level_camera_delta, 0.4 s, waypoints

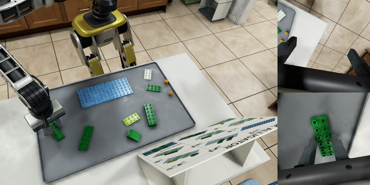R -273 687 336, 0 100 0, -75 0 -66, 33. L 268 381 804, 0 100 0, 80 0 60, 110. Base. Camera 711, 5 80 60, 100 -6 0

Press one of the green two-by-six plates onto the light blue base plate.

R501500499500501499467 L499501500499500500500 B500500500
